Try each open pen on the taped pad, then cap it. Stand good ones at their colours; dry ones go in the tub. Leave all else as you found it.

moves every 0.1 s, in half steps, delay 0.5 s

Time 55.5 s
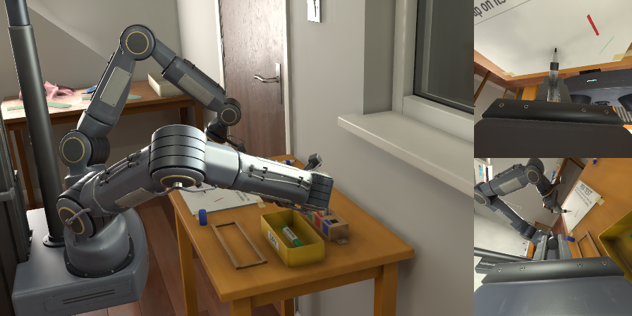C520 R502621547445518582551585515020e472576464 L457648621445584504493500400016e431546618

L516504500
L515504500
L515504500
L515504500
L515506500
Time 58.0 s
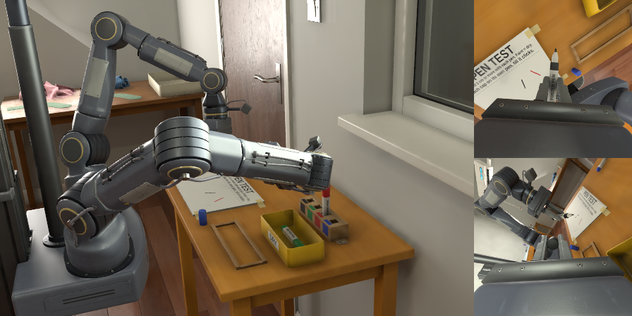C520 R503614555445518582551585515020e474574469 L481631595503597478465480408016e412538624

L510482445480510466500
L508482444483510467500
L506484447486510473500
L504486451487508476500
L500492471
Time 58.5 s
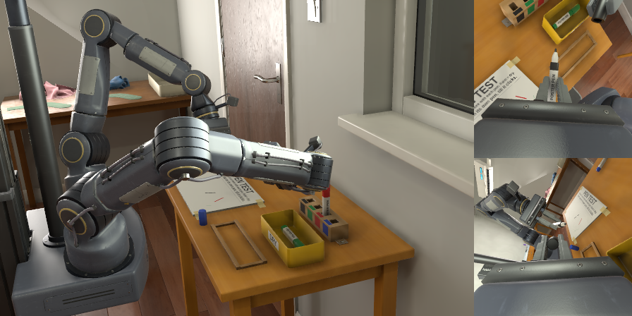C520 R503614555445518582551585515020e474574469 L485626580527588460449478417016e405537628

hold
L498498499
L498498501
hold
R493498506497498497500 L503496497
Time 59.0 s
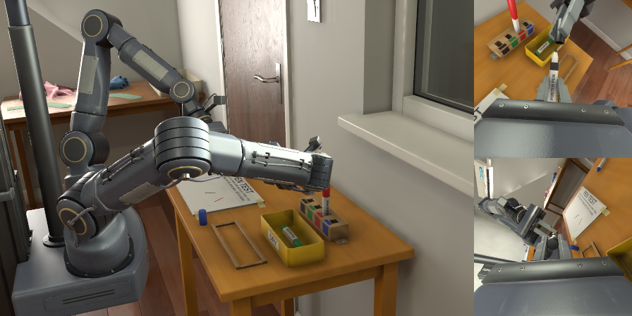C520 R503614555445518582551585515020e474574469 L487623566544572447437482424016e404538631

R489498511497498495500 L507494494
R487500512497498497500 L509494494
R486502510 L509494494499500498500
R486504508 L511492493
R486504508 L510492491
R486504508 L511494493
R486504508 L511492493
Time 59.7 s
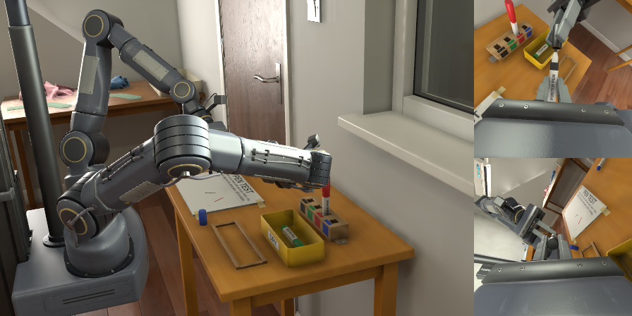C520 R502614557445520581552584515020e473573469 L488622565544572447437482424016e405538630

R481504513 L514490490
R477504514 L517486487
R476504517
R477504516 L516486490
R481502513 L511488493
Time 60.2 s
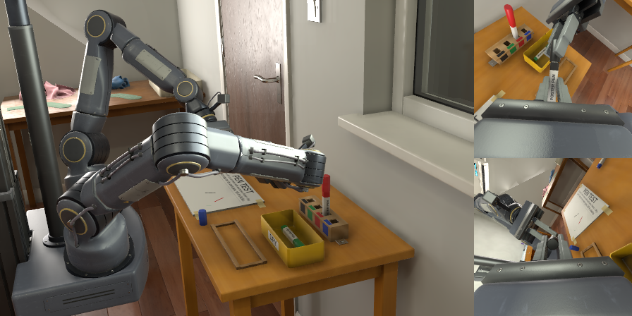C520 R500615558445521581553584514020e473572469 L490621563544572446437482424016e407538629

R488498509 L505492497
R493498506 L501496502
R498496501 L495498505
hold
hold
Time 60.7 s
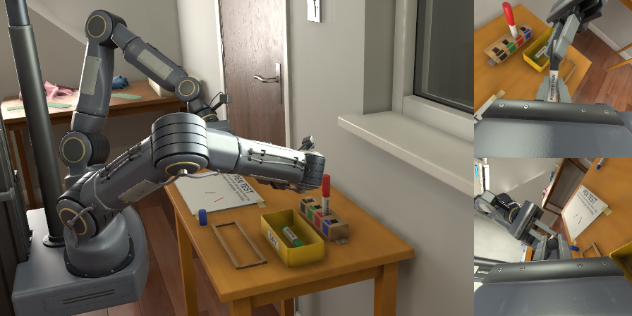C520 R500615558446521582552584514020e473572469 L490621563542574447437482425016e408538628

hold
R501498498500500500520
hold
L495500503
hold
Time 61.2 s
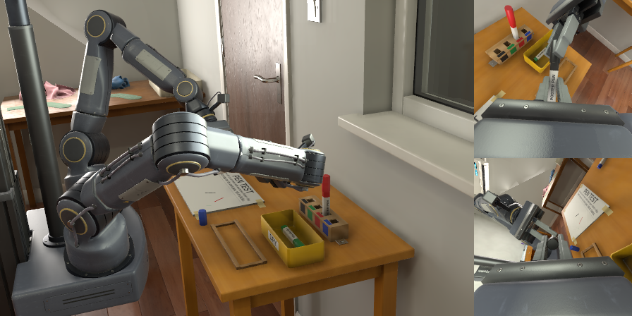C520 R500615559445521581553584514020e473572469 L490621563544572446437482424016e407538629

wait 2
R499498498 L498498501
R512492484
R527484468498500499500
R530480457494500493500
R517478454488498487504 L499500498500502500500
R489478458482498480500 L515502486504508501500
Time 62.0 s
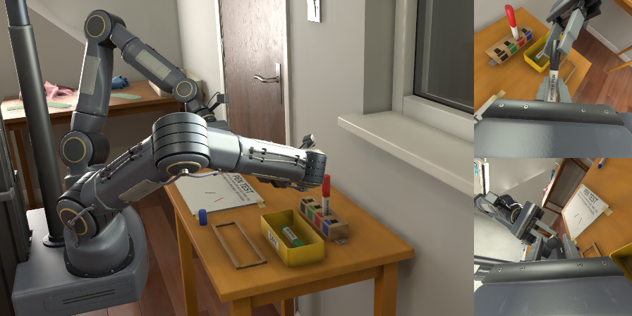C520 R500615558445521581553584514040e473572469 L490621564544572446437482424016e406538630

R463478462476498473500 L532504473509514502500
R448482468473498470500 L544506463515520502500
R443484474471498470500 L547508460519524501500e563514448
R440484477471498470500 L549510458521528503500
R438484477471498470500 L549512458521530503500
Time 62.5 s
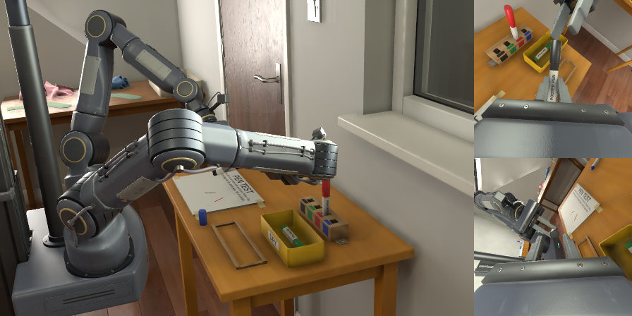C520 R505611549446529579558581510040e471570469 L490621563544572446437482425016e407538629

R440486479473496470500 L550514462521530503500
R441486481474496472500 L548518462519528501500
R444486484477498475500 L549522460519528501500
R453490488480498480500 L546526463519528501500
R469494492489498489500 L545534465521528503500
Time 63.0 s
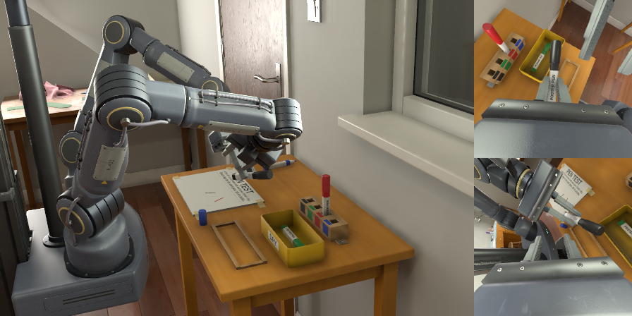C520 R492606541457560567577563492044e450551472 L503624553530581450422491438016e421541619

L538540471519526501500
L526544481513520501500
L512540491506512500500
L502524499504504499500
hold
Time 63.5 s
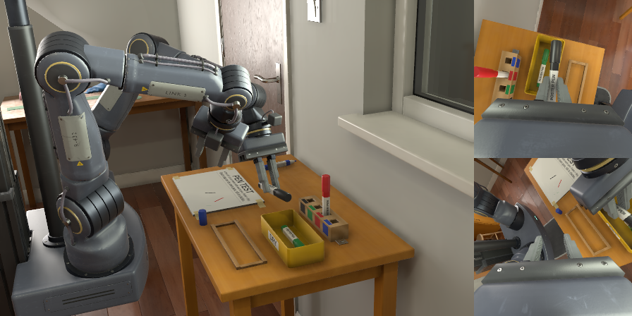C520 R479604537471580553588544483044e424537485 L514629543518589459410498457016e439552605

L498498501
hold
L498502501
L498522501502498499500
L496546499504498501500
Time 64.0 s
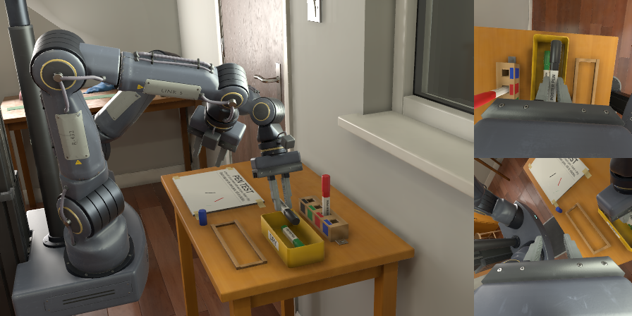C520 R478604536472581552589542483044e421537486 L520639539511594467404501471016e449562596

L496558499
L498556501
L499542502
L496528501
L498512501
hold
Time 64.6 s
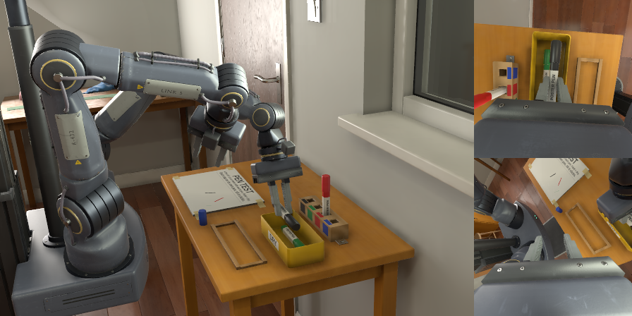C520 R478604536472581552589542483044e421537486 L520644538511594469404501471016e450564595

hold
hold
R523494494509504502496 L496474501
R550490485519506501500 L496448501
R570490477530508502500 L500432500498500499500
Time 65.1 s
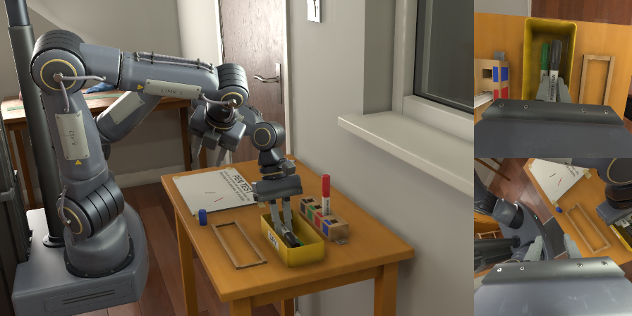C520 R478604536472581552589542483044e421537486 L520654538511594469404501470016e452567594

R577490477534510503500 L496436501494498500500
R580492481536512505500 L489438505482496496500
R580494483538512504500 L478442510471496491500
R580502489536512503500e570556446 L465450516462496490500e464456580
R572510499532510504500 L458456522460496490500e462464589
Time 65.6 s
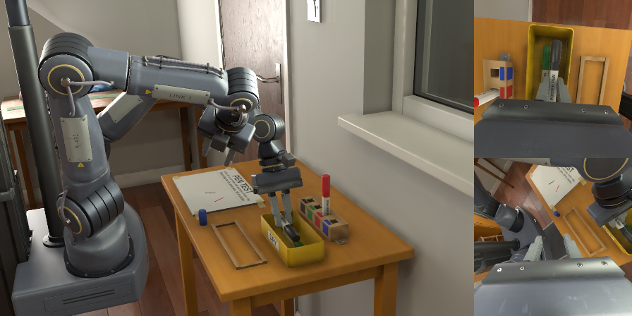C520 R485602534472576559588544485044e425538484 L520648538511594469404501470016e451565595

R540520516521508503500 L457462524461494492500e466476596
R504524530 L455466525461494492500
R490516525 L451468528460496490500
L451470528462496490500
L455474527467496492500
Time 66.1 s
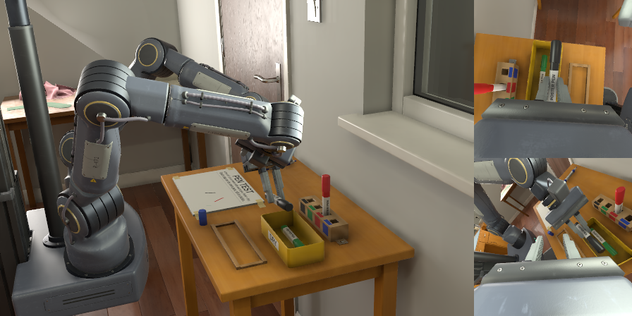C520 R507602529477551583585552492040e443549471 L515633541518584449406500467016e444556607

L461478523474498495500
L475486515484498496500
L489494505
R498500501502500499500
hold
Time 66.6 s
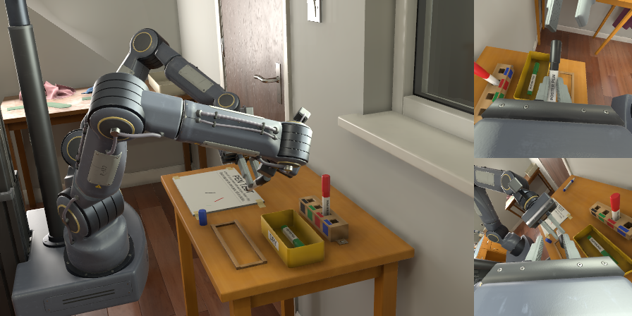C520 R509606533479545587585553493040e449554467 L504625547527560425407496463016e435553634

R496498501500500500500
R495500505
R483516523
R472532543
R469534548
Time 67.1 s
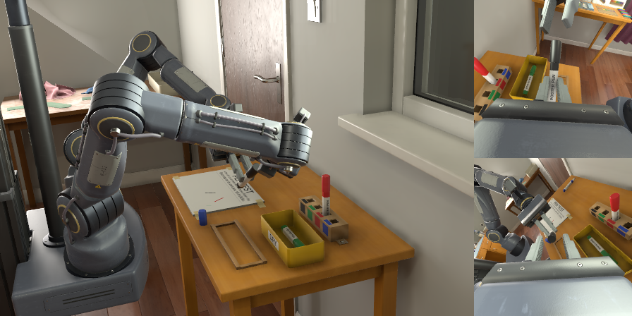C520 R509606533479545587585553494040e449554467 L500623550529553420408494462016e432556645

R477528539498500499500
R487516520
hold
R498500501500500500500
R498498501500500500460
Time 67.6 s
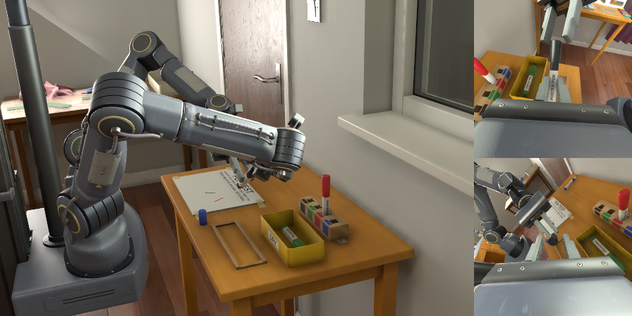C520 R507610538478545587584553494040e449553467 L500623550529553420408494462016e432556645

hold
R498498501
hold
hold
hold
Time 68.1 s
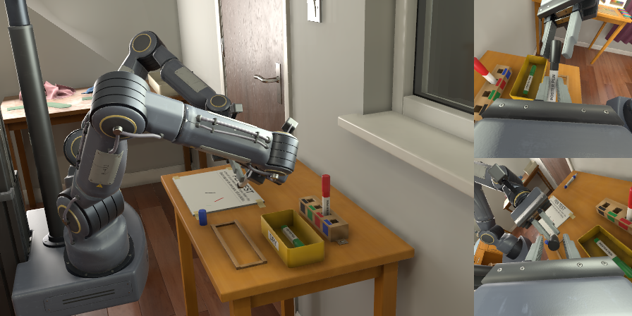C520 R504614543479546586585553493040e450553468 L500623550529553420408494462016e432556645

hold
hold
L499500502500500500524
hold
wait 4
L494492510
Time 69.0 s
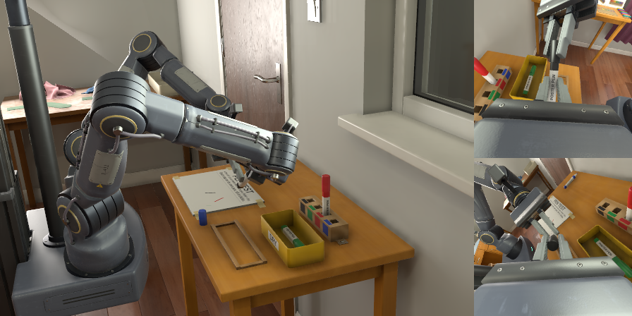C520 R504614543479546586585553493020e450553468 L500623550529552420407494463016e432557645

L488480526
R507496511495500497500 L486474541501494502496
R522492529488500495500 L488476549503484505500
R537490546479500491500 L494486553504476507500
R548490553470502487500 L502496555505468509500
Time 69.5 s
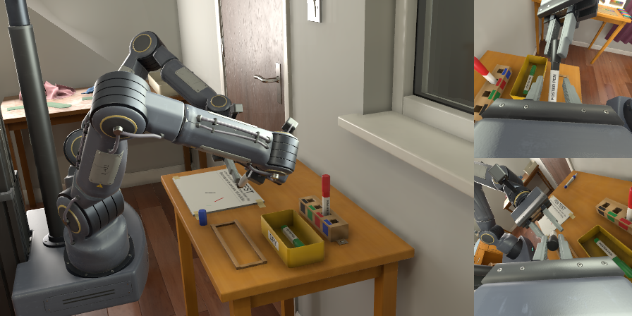C520 R504614543479546586585553493020e450553468 L500623550529552420407494463040e432557645

R553490558467504484500 L507504556505464511500
R553492558466504482500 L509508556507464511500
R555494558464504483500 L513512557507464511500
R554496556465504485500 L513516555505464511500
R554496556465504485500 L515518554505464511500
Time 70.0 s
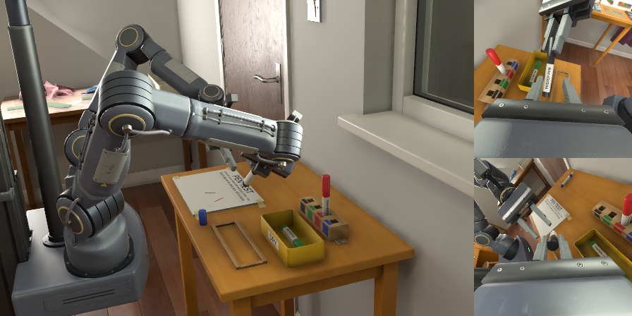C520 R509613548480553582586549489020e453553471 L498618560535555424412492453040e422551647

R554500556465502485500 L515518554507464511500
R554504556464502483500 L515520554507464512500
R553512552465502485500 L514520552507464512500
R548524549465502485500 L516522552507462511500
R542540540469502486500 L515524550507462511500
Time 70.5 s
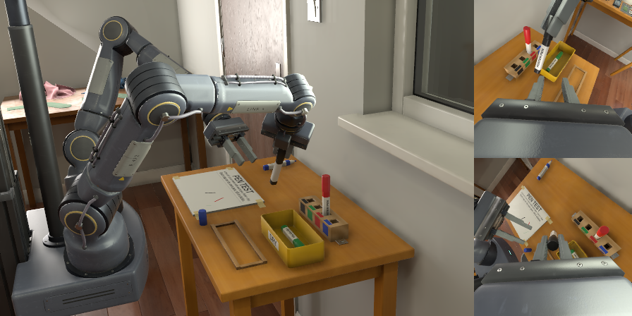C520 R523612563491578561591531474020e464553484 L501621574551563441433487427036e412544641

R528546526476502488500 L515526550505464511500
R511544510 L516524552507464511500
R500528500497500497500 L514524550507466511500
R497514497 L514520544506472509500
R498502499500500500500 L511516532503482505500
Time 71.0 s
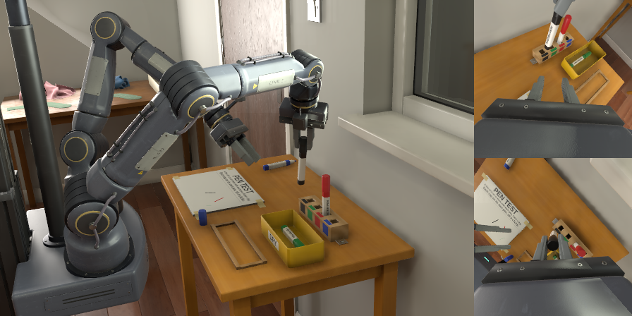C520 R538614577503594533594509466020e475557507 L506627588560571464462486409036e410539630

L505508517
hold
hold
hold
hold
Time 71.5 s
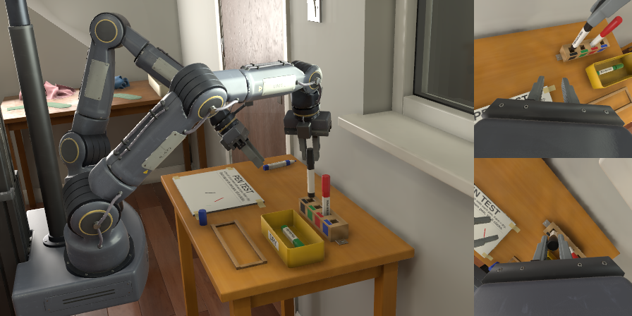C520 R542623580509597523594499465020e478560515 L510633601561578487492489401036e414538615

hold
L498500499
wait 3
R498500501
R496506501
R496510501
R498510501
R498508501
R498510499
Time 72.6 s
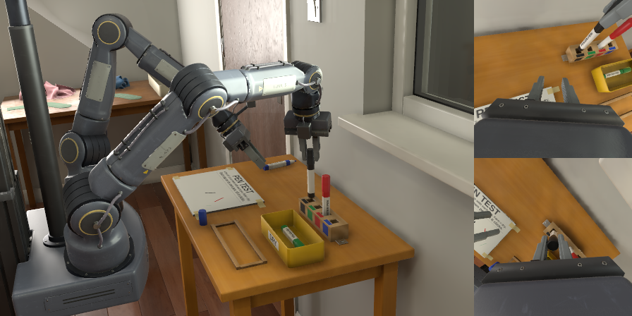C520 R542623580509597523593500465020e478560515 L511635603560579489495490401036e415538613

R498510499
R498510501
R498508501
R498508501
R498508499
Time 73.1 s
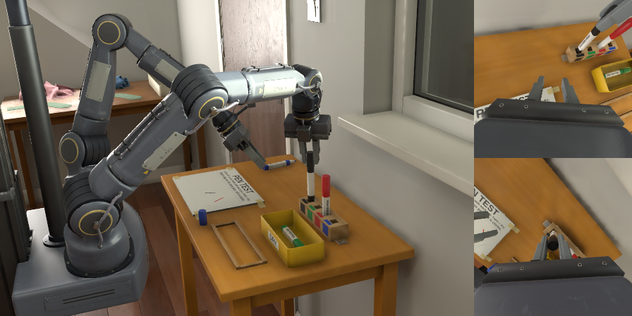C520 R542626580509597523593500465020e478560515 L511635603560579489495490401036e415538613

R498510499
R498510499
R498510501
R498508501
R498508501
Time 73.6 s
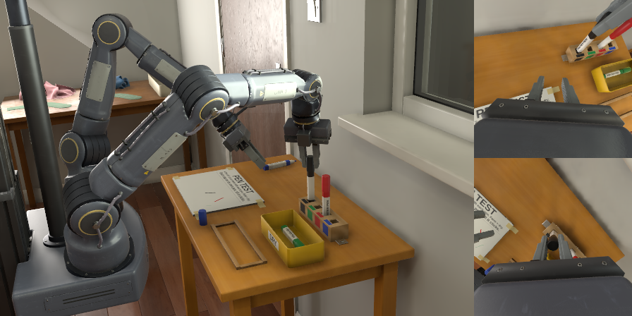C520 R542628580509597523593500464020e479561514 L511635603560579489495490401036e415538613

R498510499
R498510499
R498508501
hold
hold
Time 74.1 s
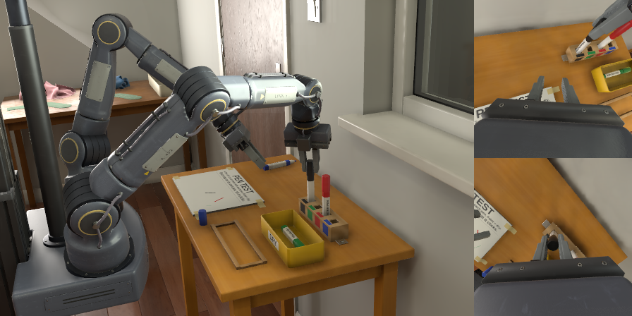C520 R542632580509597523594500465020e479562514 L511635603560579489495490401036e415538613

hold
R498498499500500500510
R498498499500500500509
hold
hold
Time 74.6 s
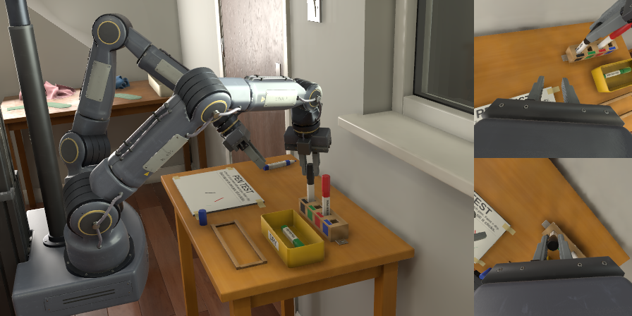C520 R542634580509597523593500465020e480562514 L511635603560579489495490401036e415538613

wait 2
R498482501 L500498516500498500500
R498450501 L509500547501494502500
R484428500500500500515 L515500581501490504500
R458420497 L521502602503486505500
R425440491500498500500 L522504614503478505500
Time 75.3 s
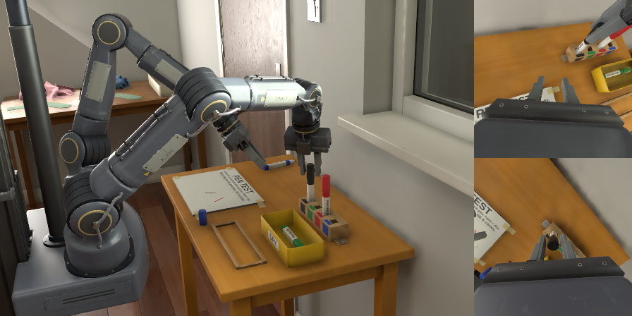C520 R541634580509597523593500465029e480562514 L511635603560579489495490401036e415538613

R401472487500496500500 L523508616504474507500
R387500489498494501500 L523510616505470509500
R383514488498492501500e447464458 L524514620506468509500e555526487
R385522487499492502500 L520518615506470509500
R387530487499492502500 L520524613505472509500
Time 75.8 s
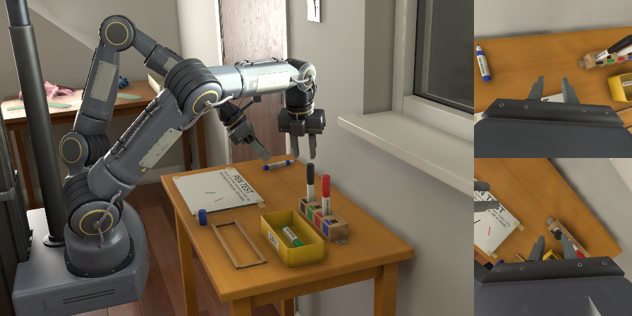C520 R536620580509597523593500464040e475557513 L515635621558581495504491400036e418539618

R387536489497492503500 L521536608504476507500
R391540488496492501500 L520550598503482505500
R393546487498492501500 L514560575503488503500
R395552489499492502500 L507560540502494501500
R402560489499494502500 L501544512
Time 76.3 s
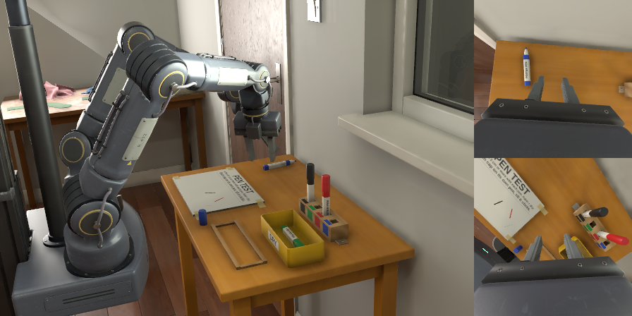C520 R507622577507597522595500470044e460546502 L522639652550585513531497405036e430545618

R414570490 L498518501
R438572492500498500500
R464566495
R487544497
R496520499
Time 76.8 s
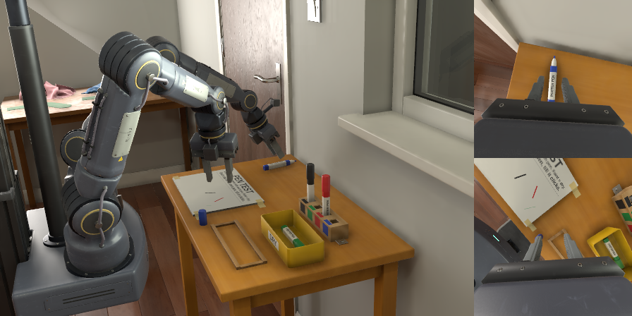C520 R479634574505598520597500477044e450541498 L526653670545587521542500409036e443557625

hold
hold
hold
hold
hold
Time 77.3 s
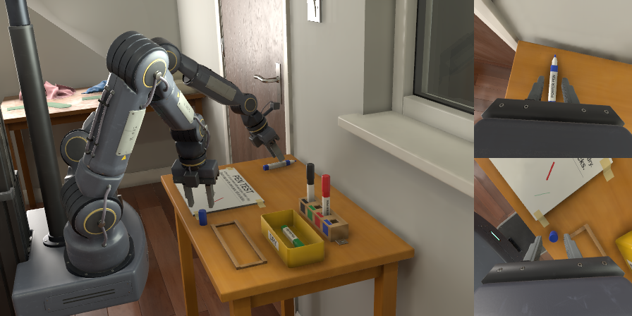C520 R468650573505598520598500478044e452541503 L526654671545587521542500409036e444558625

R501500498
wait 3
R498524501 L499514498499498498500
R499546502500498500500 L499528498
R498552501 L500532500
R500536500 L498522501
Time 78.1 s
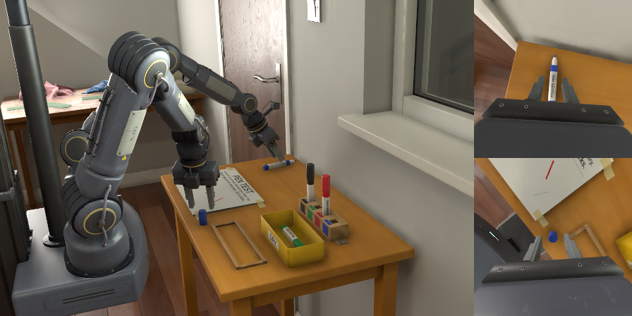C520 R469650573505598520598500478044e452541503 L526654670545587521542500409036e444558625

R498518499 L498512499
hold
hold
R499500498500500500460 L499498498500500500464
R500500500500500500460
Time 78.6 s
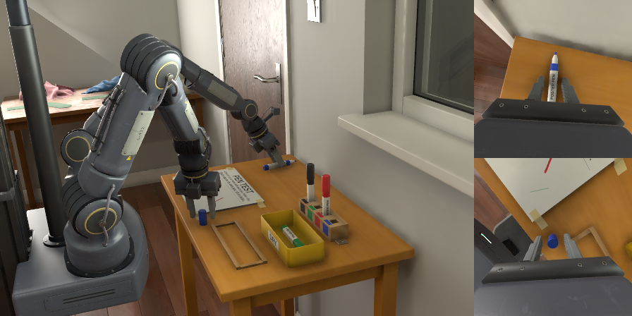C520 R469658573504598520598500479044e457543508 L526660670545587521543500410036e446560626

R498500501500500500460
L498498501
R498498499500500500470
hold
hold
hold
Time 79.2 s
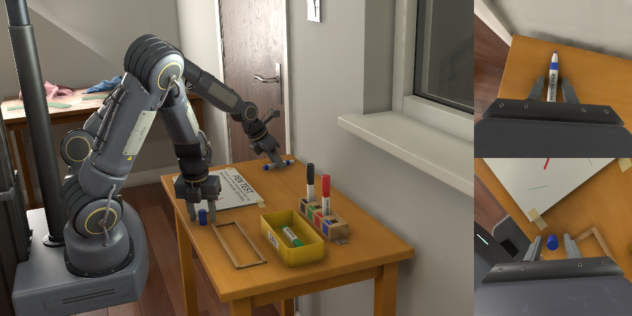C520 R469660573504598520598500479044e458544509 L526661670545587521543500410036e446561627

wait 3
R498480499 L495470497501502502500
R499460498503500503500 L486442493500502506500
R501450498509500512500 L462426483498508515500
R506452498518498522500 L437432473494512524500
R510454497522498527500 L416444467494516533500
R514456496524498529500 L407456463493516535500e459464478
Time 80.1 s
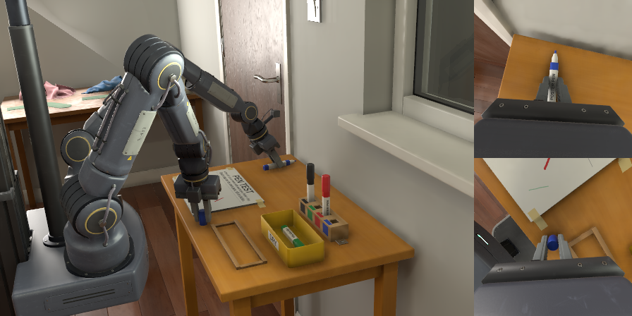C520 R469660573504598520598500479020e458544509 L526661670545587521543500410016e446561627

R515456496526498528500 L403464462493516535500
R517458493527496530500 L400468461493518537500
R518458491527496530500 L396472460493518537500
R522460490525498531500 L396478460493518537500
R522460490525498531500 L394484460493516537500
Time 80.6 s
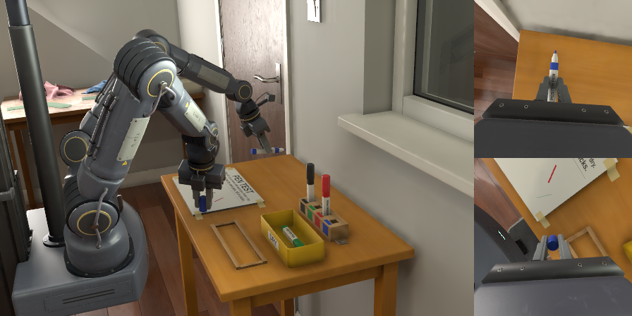C520 R470649573491595531597515480020e456544496 L514646665533593516535503406016e436551623

R524462489524496529500 L396486460493516535500
R524462489524496529500e534546466 L396490460493518535500
R526462489525498531500 L393496458493518537500
R525464487525498531500 L396508460493518537500e485492490
R525462487524498529500 L401520464493516535500e497496488
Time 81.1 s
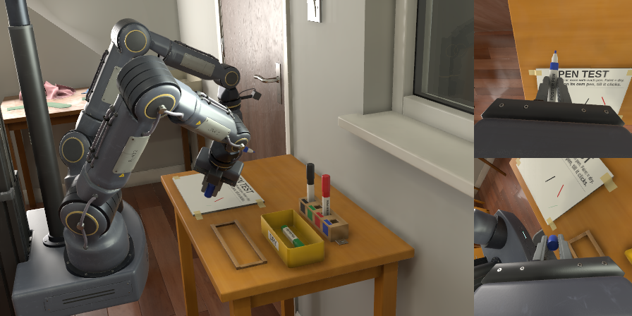C520 R475638571467580551589544489020e460551483 L489638656504600507519506402016e425543619

R527462486524498529500 L422536473494514531500
R529462486524498529500 L450544482494512524500
R529466486521498525500 L475542492
R526470489518498520500 L491532496499502504500
R515482494 L498516499
